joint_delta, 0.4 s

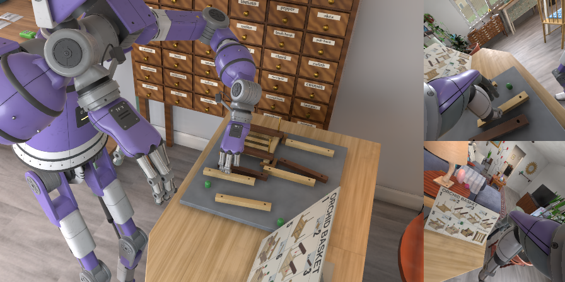R joints 111 51 -60 103 -106 100 -134, 491 -219 434, 0 0 -100, 100 0 0, 96, tips 15 -12 123, 21 106 124, 4 106 125, -13 107 122. L joints 62 73 -71 111 99 -46 -46, 375 231 71, 0 0 -100, -34 94 0, 25, tips 15 -27 124, 24 -67 126, 6 -67 125, -10 -40 66. Torso joints 516. Base. Camera 882 -581 927, -45 64 -63, 81 59 3

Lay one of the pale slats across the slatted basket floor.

L470478491466493528471501t500500500i500500500m500500500r500500500 B500500500
